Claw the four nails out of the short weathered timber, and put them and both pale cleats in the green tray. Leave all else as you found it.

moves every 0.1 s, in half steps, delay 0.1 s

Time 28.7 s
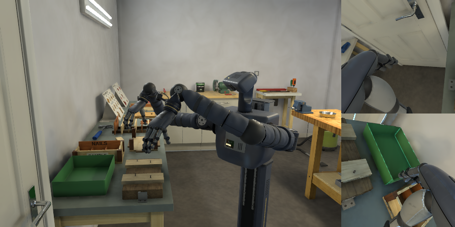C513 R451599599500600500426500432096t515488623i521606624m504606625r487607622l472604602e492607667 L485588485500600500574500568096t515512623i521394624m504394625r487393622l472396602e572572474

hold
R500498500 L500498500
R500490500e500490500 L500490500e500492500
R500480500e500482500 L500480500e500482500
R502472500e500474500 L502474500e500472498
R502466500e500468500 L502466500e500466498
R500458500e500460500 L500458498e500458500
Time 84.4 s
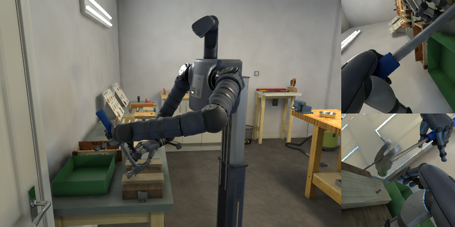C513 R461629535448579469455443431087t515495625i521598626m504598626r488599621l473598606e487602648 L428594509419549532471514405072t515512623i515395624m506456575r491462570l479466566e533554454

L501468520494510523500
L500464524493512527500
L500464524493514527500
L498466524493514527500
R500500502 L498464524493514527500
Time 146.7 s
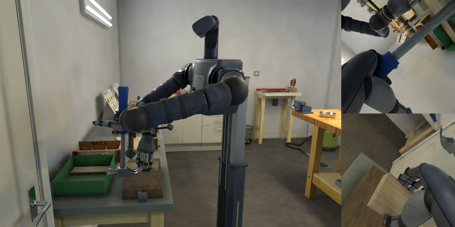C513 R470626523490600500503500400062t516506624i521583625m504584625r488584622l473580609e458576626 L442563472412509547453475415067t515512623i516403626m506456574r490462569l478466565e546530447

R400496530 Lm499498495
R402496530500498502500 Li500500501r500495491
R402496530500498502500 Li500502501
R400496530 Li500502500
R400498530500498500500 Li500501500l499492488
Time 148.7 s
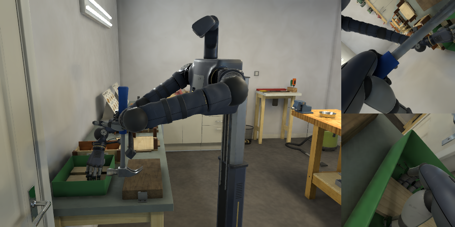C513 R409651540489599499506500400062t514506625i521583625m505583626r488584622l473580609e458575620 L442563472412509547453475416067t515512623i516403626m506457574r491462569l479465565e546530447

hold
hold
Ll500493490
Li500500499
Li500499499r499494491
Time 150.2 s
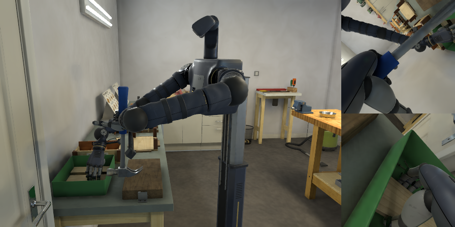C513 R409651540489599499506500400062t515506624i521583625m505584626r488584622l473580609e458575620 L442563472412509547453475416067t515512623i515404626m506456574r491462569l479465565e546530447

Rt503534494i499480497 Ll501494490
Li501501500l501494490
hold
Lm500498495
Ll499492488
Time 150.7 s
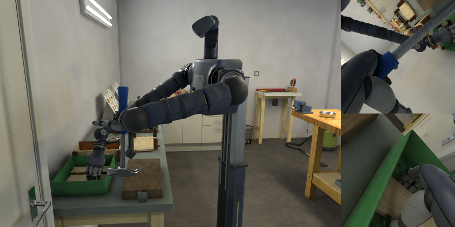C513 R409651540490599499506500400062t516506624i521583625m504583625r488583622l473580609e458575620 L442563472412509547453475416067t515512623i516405626m505456574r490462569l479465565e546530447

Lm501498495
hold
Li500501501
Rt500534494m500490498
Ll500492489
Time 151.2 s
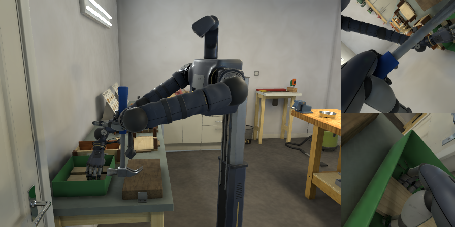C513 R409651540490599499506500400062t516506624i521583625m504583625r488583622l473580609e458575620 L442563472412509547452475416067t515512623i516404626m506456575r490462569l478465565e546530447

Li499501500
Li499500500
Li499499499
Li500498499
hold
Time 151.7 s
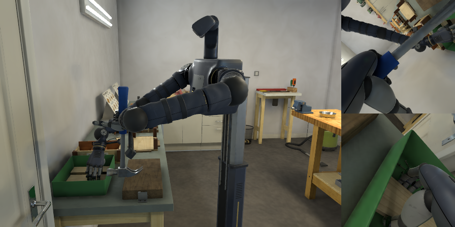C513 R409651540490599499506500400062t516506624i521583625m504583625r488583622l473580609e458575620 L442563472412509547453475416067t515512623i515405626m506456575r490462569l479465565e546530447

Ll499493489
Lr499495491
Li501501501
Rt499530496i500483498m500491498r500496500 Ll500493489
Rt499512500i500493500m500496500r500498500
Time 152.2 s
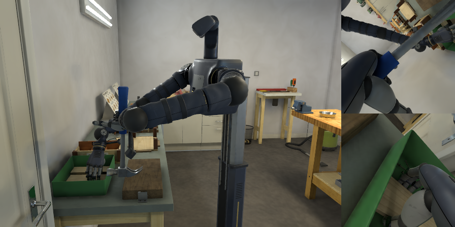C513 R409651540490599499506500400062t516506624i521583625m504583625r488583622l473580609e458575620 L442563472412509547453475416068t515512623i515403626m506456575r490462569l478465565e546530447

Rt500499500i500501500m500501500r500501500l500501500 Li500501500
Rt500498500i500502500m500502500r500502500l500502500 Li500500499
Rt500498500i500503500m500503500r500504500l500504500 Li500499499m499498495
Rt500497500i500504500m500504500r500504500l500504500 Li499498500
R502500500500498500500t500495500i500509500m500508500r500508500l500509499 Li499499500
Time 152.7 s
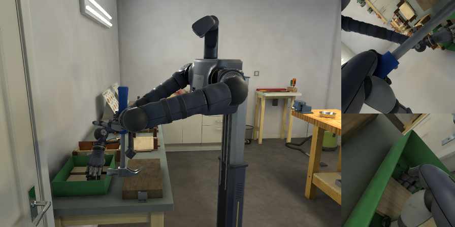C513 R409651540490599499506500400067t516503624i521585625m504585625r488586622l473582609e458575620 L442563472412509547453475416067t515512623i516404626m506456575r490462569l479465565e546530447

Rt500497500m500506500l500508499
Rt499500500 Li500501500m500498495
Ri500500499l500502500
R502496502i500499500l500503499 Lm501498495
R502476502t500501500 Li500501500
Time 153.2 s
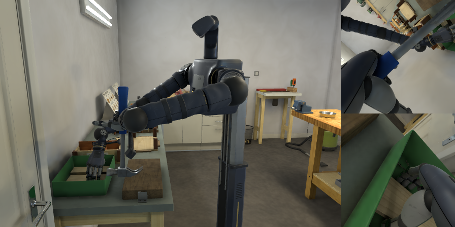C513 R409651540490599499507500400078t515500624i521593625m504593626r488593622l473592608e458575619 L442563472412509547453475416068t515512623i515402626m506456575r490462569l478465565e546530447

R500450502
R500428502
R502414502
R502406500498504498500 Li501501500
R507406495497508493500e477456529
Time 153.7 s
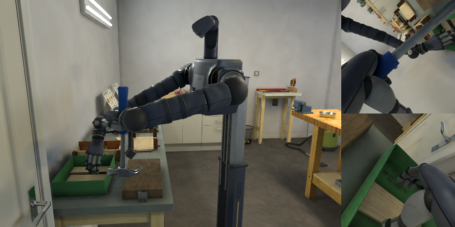C513 R409634540489599499507500400077t515501624i521593625m504593626r488593622l473593608e454569627 L442563472412509547452475416067t515512623i515403626m506456575r490462569l478465565e546530447

R512426488493516491500 Li501502501
R515454484490526486500 Li500502501
R517468481489530484500 Ll500493488
R516470480487530484500 Li499500500
R513468482487528484500
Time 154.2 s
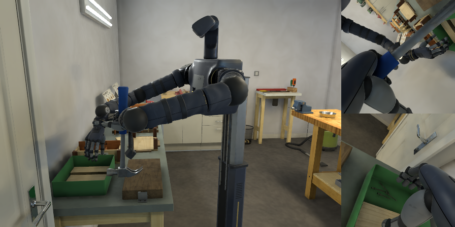C513 R413618535500600492485492401077t515501624i521593625m504593626r488593622l473593608e451563633 L442563472412509547452475416066t515512623i516406626m506456575r490462569l479466565e546530447

R513466484485528483500 Li500499500
R513464484485528483500 Li500499500m499498495
R513462484485526483500 Li500499500
R511460486483526483500 Li500499499
R508458487483526483500 Li500499499m500498495
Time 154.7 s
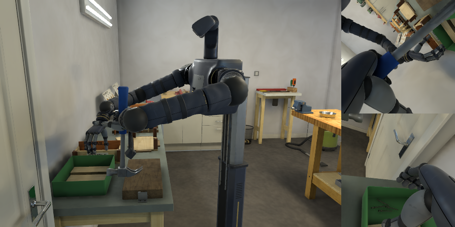C513 R417608530512596476458483411077t515501624i521593625m504593626r488593622l473593608e451563636 L442563472412509547452475416068t515512623i515403626m506456575r490462569l479466565e546530447

R508456487481526483500e500498514 Li500498499l500492489
R508454489481524483500 Li500499500
R508454491481524483500 Li500501501
R506454491479524482500
R505452493479522482500 Lm501498495l500493490
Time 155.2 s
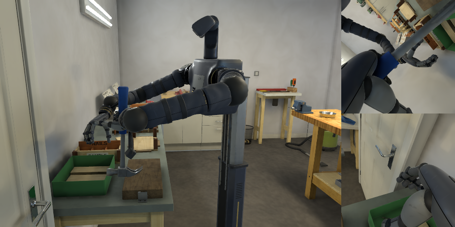C513 R419596525519588456435477428077t515501624i521593625m504593626r488593622l473593608e451564640 L442563472412509547452475416068t515512623i515402626m506456575r490462569l479465565e546530447

R507450495479520482500
R507448497477520482500
R504448499477520482500 Li500499499
R504446501475520482500 Lm500498495
R506444503475518480500e510516510 Li500498499
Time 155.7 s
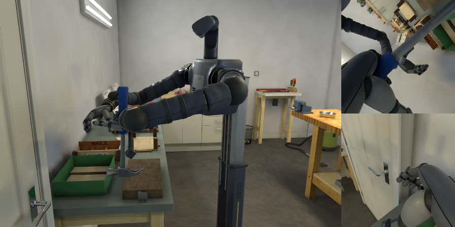C513 R420581523522572434418476447077t515501624i521593625m504593626r488593622l473593608e453568643 L442563472412509547452475416068t515512623i515403626m507456575r490462569l479465565e546530447

R505444507475516480500e510514510
R505442507475516482500e513520506 Li500501501
R507444509473514481500 L491498517
R506442511473514481500 L480498535i501502501l500494489
R506442513473512481500 L471496554
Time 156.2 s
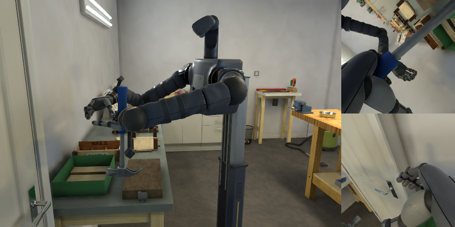C513 R421565524522549415408482466077t515501624i521593625m504593626r488593622l473593608e457573645 L440563474412509547453475416068t515512623i515402626m506456575r490462569l479465565e545530447

R506440515471512481500e510516500 L465496565m499498495e472492507
R507440519471510481500e517526497 L461496573r499494492e466490510
R508440522470510483500e522532492 L456496578i499499499e461494512
R510442522470508483500e522530490 L456496582e455496515
R510444522472506483500e520526489 L456498582i499498499e452496518
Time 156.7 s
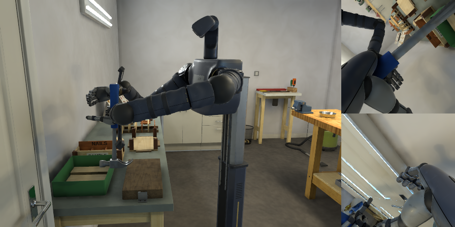C513 R422547528518520404402492480077t515501624i521593625m504593626r488593622l473593608e462581644 L429563493412509547452475416068t515512623i516402626m506456575r490462570l478466565e536529449

R510450522474504483500e518522489 L456498578i500499500e452496520
R509456520478504486500e516518491 L459496574m501498495
R506472513487502492500 L464496567i500502500
R503490505494500497500 L470496558i500502500r500495491
L476498545
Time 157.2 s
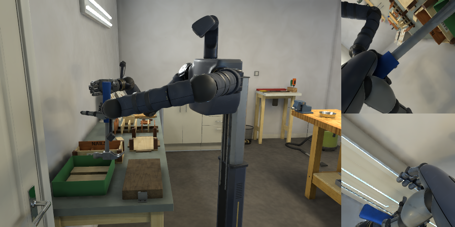C513 R424536532516500401401500484077t515501624i521593625m504593626r488593622l473593608e466586642 L417563513412509547452475416068t515512623i515402625m506456575r490462570l478466565e523529455

L482498535i500502501l500494490
L488496520i500503501r499495491
hold
R504498501 Lm500498494
L504496501
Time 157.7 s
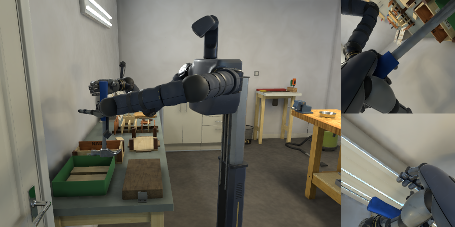C513 R424536532516500401401500484077t515501624i521593625m504593626r488593622l473593608e466586642 L413563520412509547453475415067t515512623i515405626m506456575r491462569l478466565e518530458

hold
Li501500500
Lm499498495r499495491
Li500499500
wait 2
Lm500498495
hold
Ll501493490
Lm501498495
Lr499495491
hold
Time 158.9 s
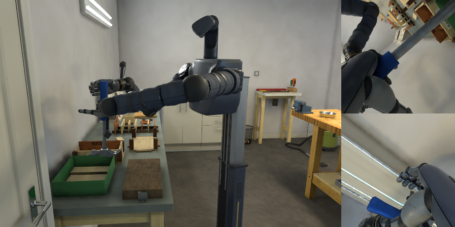C513 R424536532516500401401500484077t515501624i521593625m504593626r488593622l473593608e466586642 L414563520412509547453475416067t515512623i516404626m506456574r490462569l479465565e518530458

Li500499500l499492489
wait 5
Li500499499m499498495
hold
hold
Li499500500
Li500502501
Li500503501
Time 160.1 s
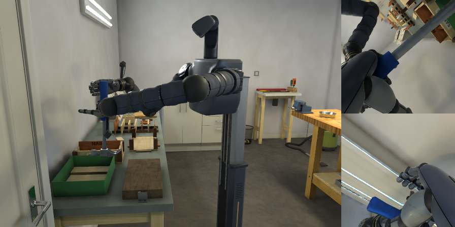C513 R424536532516500401401500484077t515501624i521593625m504593626r488593622l473593608e466586642 L414563520412509547453475416068t515512623i515401625m506456575r490462569l478465565e518530458

hold
Lm501498495l500492488
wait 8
Lm499498495
hold
hold
Li501501500
hold
hold
Li500501501m501498495
hold
hold
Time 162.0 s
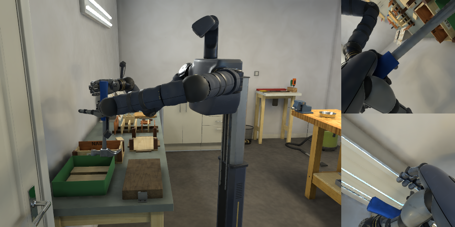C513 R424536532516500401401500484077t515501624i521593625m504593626r488593622l473593608e466586642 L414563520412509547452475416067t515512623i516404626m506456575r490462569l479465565e518530458

Li499500500
Ll499493488
Li500498499
Li500498499
Li500497499
hold
Lm499498494l500492488
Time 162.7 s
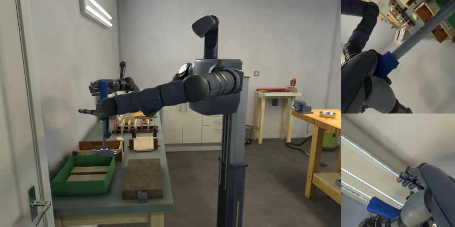C513 R424536532516500401401500484077t515501624i521593625m504593626r488593622l473593608e466586642 L414563520412509547453475416069t515512623i515401625m506456574r490462569l479466565e518530458

hold
Li500501500
Lm500498495
Li500501500
Li500501500
Li500502501
Li500503501l499492489
Li500502501r499494492
R505498493500500502500t500506500i500495500m500494500r500494500l500495502
R514496464499500506500t500509500i500493500m500493500r500493500l500496501 Lm501498495
R522494441499502508500t500511500i500495500m500498499l500496501
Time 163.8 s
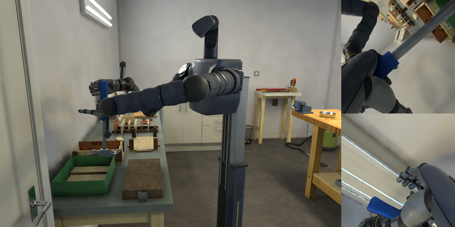C513 R424536532516500401401500484074t515502624i521592625m504591626r488592622l473592608e466586641 L414563520412509547453475416067t515512623i515404626m506456574r490462570l478465565e518530458

R521494439t500503500i500497500m500497500r500497500l499497500e504506440 Li500499499
R515496448500500502500t500503500i500495500m500495500r500495500l499499499e495494461
R509498461m500495500l499501499e490488476 Li500498499m500498495
R506498475t500505500i500498500m500499500l499501498e495492481 Lr499495491
R504498489t501517498i500492499m500496499e500498488 Li500500501l500493488
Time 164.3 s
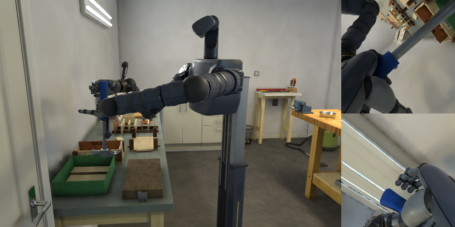C513 R428535517516500401401496484057t515511624i521583625m504583625r488583622l474582611e466586629 L414563519412509547453475415068t515512623i515403625m507456574r490462570l478465565e518530458

Rt500502500i500498500m500499500l499503498e500500498 Li500501501
Rt500495500i500501500m500499500l500501499
Rt499501501i500495501m500496501r500495500l500494500 Li500501500m499498495r500495491
Rt500504500i500495500l500494500 Li500499499
Rt500504500i500495500m500495500r500495500l500494500
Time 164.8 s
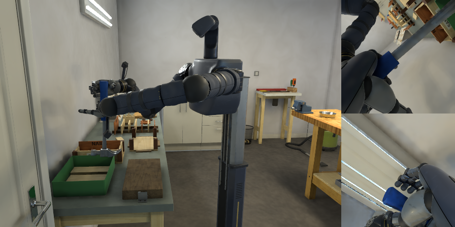C513 R428535515516500401401496484049t515516624i521579626m504580625r488581622l473583609e466586627 L414563520412509547453475416068t515512623i515403626m506456574r490462569l478466565e518530458

Rt500504500i500494500m500494500r500495500l500494500 Li500498499
Rm500494500r500495500l500494500 Li500499500
Rt500503500i500494500m500495500r500495500l500494500 Li500501500l500492489
Rt500504500i500494500m500494500r500495500l500495500 Li500502501m500498495r499495491
Rt500499500i500494500m500494500r500495500l500495500
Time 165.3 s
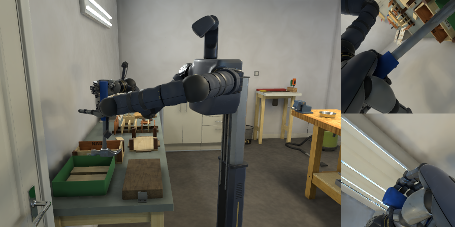C513 R428535515516500401401496484033t515522625i521569626m504571626r488572622l473573609e466586627 L414563520412509547453475416068t515512623i515401625m506456574r491462569l479466565e518530458

Ri500499500m500494500r500495500l500495500 Li500502501m501498495
Rm500494500r500495500l500495500 Ll500493490
Rt500504499i500496499m500499499r500493500l500493500
Rt501517496i500489497m500497498r500493500 Li501500500r499494491
Rt502529492i500484495m500494497r500496499
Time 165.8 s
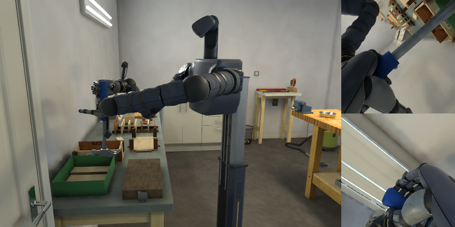C513 R428535515516500401401496484030t515521624i521566626m504565626r488565622l473564609e466586627 L414563520412509547453475416067t515512623i515403626m507456574r491462569l479465565e518530458

Rt503534489i499481494m500492497r500494498 Li500499499
Rr500493497l500499500 Li500499499
Rm500491497
Rt504533488i500481493l500498500 Lm499497495r498495491
Rr501494498
Li499501501
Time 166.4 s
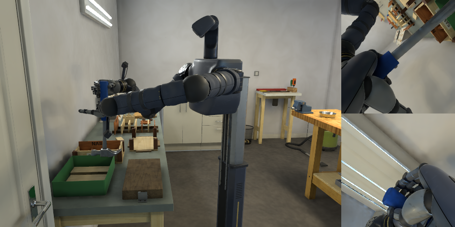C513 R428535515516500401401495484026t515524624i521565626m503564625r487564622l472561609e466586627 L414563520412509547453475415068t515512623i516402625m506456575r490462569l478465565e518530458

Li499502501m500498495
Li500503501
Li500492498m501500500r501499499l500497496
Lm500501501
Li502493498m500500513r500501505l501499499
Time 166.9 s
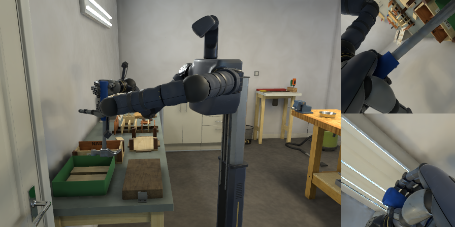C513 R428535515516500401401495484026t515524624i521565626m503564625r487564622l473561609e466586627 L414563520412509547453475415070t515512623i515398625m506456576r490462571l478465567e518530458

L502498502m498483535r499496525l501498513
Li504499500m498452545r496463548l498480535
R506498501 Li504498500m498442533r496437543l493446538
Lm500463513r497444521l492439520
R506494501498500500500 Lm500482500r501470502l494455499
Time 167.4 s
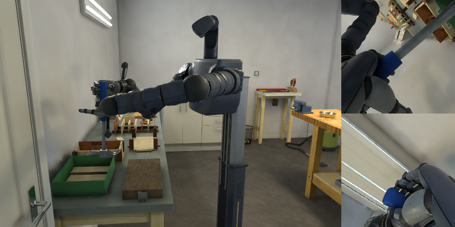C513 R428535515515500401401496485026t514524624i521565626m503564625r487565622l472561609e466586627 L414562520412509547453475415096t515512623i520395624m504406626r486415623l474428610e518530458

Lm500491499r501487498l501483495
Lr501492499l501493496
Ll501496498
L504500499
L526498488
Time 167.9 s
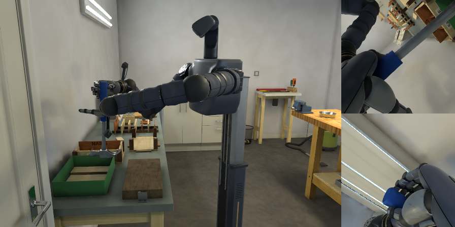C513 R428535515515500401401495485026t514524624i521565626m503564625r487565622l472561609e466586627 L414562520412509547453475415096t515512623i521395624m504394625r487393622l472396603e518530458

Rm501492497l500497499 L551496474
L573494464
L586492458
L591492455500500500500
L591492455e590490473
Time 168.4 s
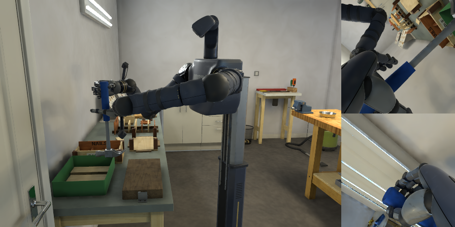C513 R429535515515500401401496485026t516524624i521565626m504564625r487563622l472559609e466586627 L431560511412509546453475415096t515512623i521395624m504393625r487393622l472396602e533528451

L591490455
Rt501533488i499480493r501494498 L593488455
L593490455
L586492458
L553494474
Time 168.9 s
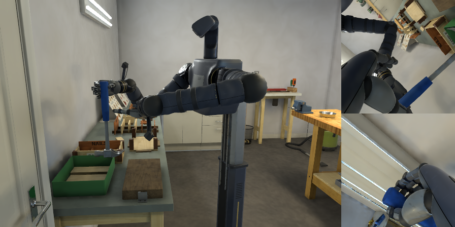C513 R428535515515500401401496485026t515524624i520565626m504564625r488563622l472559609e466586627 L456558498412509546453475415096t515512623i521395624m504393625r487393622l472396602e560527445

L517498493
hold
hold
hold
hold
